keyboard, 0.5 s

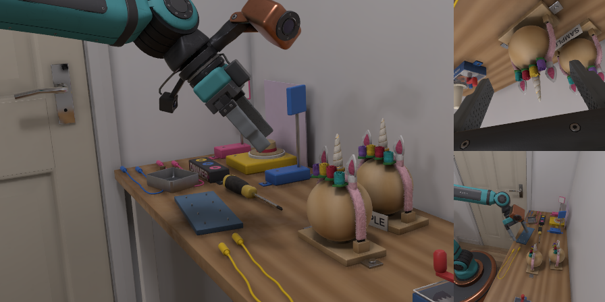R 42 170 827, 61 79 -8, 12 0 99, 90. Base. Camera 352, -1 23 97, 100 6 0

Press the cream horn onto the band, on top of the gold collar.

esc
